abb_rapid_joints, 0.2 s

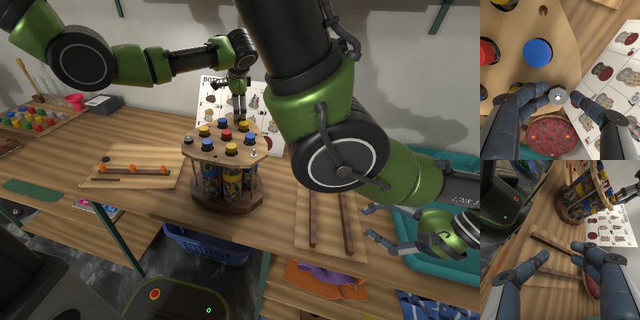R joints 78 22 57 0 -106 -121, 231 -566 178, 41 74 -54, 63 19 75, 32, tips 0 -25 145, 12 24 147, -12 24 147. L joints -47 31 62 -37 -79 -107, 533 -172 236, -1 -1 -100, 92 39 -1, 30, tips 0 24 144, 12 -25 147, -12 -22 145. Torso joints 844. Base. Camera -124 -343 604, 74 18 -64, 24 -97 0
T_ROB_R: MoveAbsJ [78.2,22.0,57.3,-0.1,-106.0,-120.7], vmax, fine, tool0;
T_ROB_R: g_MoveTo 31.8;
T_ROB_R: Set_thumb [0.0,-24.9,145.4];
T_ROB_R: Set_index [11.5,24.3,146.8];
T_ROB_R: Set_middle [-11.5,23.7,147.0];
T_ROB_L: MoveAbsJ [-46.9,30.8,61.9,-37.0,-79.2,-106.9], vmax, fine, tool0;
T_ROB_L: g_MoveTo 30.1;
T_ROB_L: Set_thumb [0.0,23.8,144.4];
T_ROB_L: Set_index [11.5,-24.6,146.9];
T_ROB_L: Set_middle [-11.5,-22.3,145.4];
Set_torso [844.0];
Set_base [0.0,0.0,0.0];

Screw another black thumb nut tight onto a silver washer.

T_ROB_R: MoveAbsJ [78.2,21.9,57.5,-0.1,-106.1,-120.7], vmax, fine, tool0;
T_ROB_R: g_MoveTo 31.4;
T_ROB_R: Set_thumb [0.0,-24.5,145.6];
T_ROB_R: Set_index [11.5,24.5,146.7];
T_ROB_R: Set_middle [-11.5,23.6,147.0];
T_ROB_L: MoveAbsJ [-47.3,40.2,45.8,-38.5,-95.9,-76.0], vmax, fine, tool0;
T_ROB_L: g_MoveTo 31.3;
T_ROB_L: Set_thumb [0.0,24.9,145.4];
T_ROB_L: Set_index [11.5,-22.6,146.9];
T_ROB_L: Set_middle [-11.5,-23.6,145.8];
Set_base [-0.1,0.0,0.0];
